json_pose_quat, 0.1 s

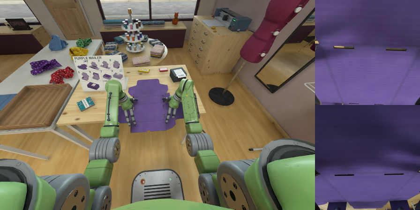R 535 -97 5, -1 41 -91, -100 -1 1, 126, tips 18 -101 127, 18 99 131, -18 102 129, -18 -102 129. L 531 130 17, -2 -26 -97, 100 0 -2, 126, tips 18 100 128, 18 -103 128, -18 -102 129, -18 102 129. Base. Camera 108 -5 643, 61 -4 -79, -7 -100 0
{"right": {"position": [0.535, -0.097, 0.005], "rotation": [0.144, -0.696, 0.687, 0.151], "gripper": 0.126, "thumb": [0.018, -0.101, 0.127], "index": [0.018, 0.099, 0.131], "middle": [-0.018, 0.102, 0.129], "ring": [-0.018, -0.102, 0.129]}, "left": {"position": [0.531, 0.130, 0.017], "rotation": [0.087, 0.702, 0.701, -0.098], "gripper": 0.126, "thumb": [0.018, 0.100, 0.128], "index": [0.018, -0.103, 0.128], "middle": [-0.018, -0.102, 0.129], "ring": [-0.018, 0.102, 0.129]}, "base": [0.000, 0.000, 0.000]}

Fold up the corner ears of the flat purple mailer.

{"right": {"position": [0.535, -0.109, 0.024], "rotation": [0.137, -0.697, 0.689, 0.146], "thumb": [0.018, -0.103, 0.126], "index": [0.018, 0.103, 0.129], "middle": [-0.018, 0.102, 0.128], "ring": [-0.018, -0.102, 0.128]}, "left": {"position": [0.530, 0.119, 0.001], "rotation": [0.073, 0.700, 0.705, -0.082], "thumb": [0.019, 0.102, 0.127], "index": [0.018, -0.103, 0.129], "middle": [-0.018, -0.103, 0.128]}}
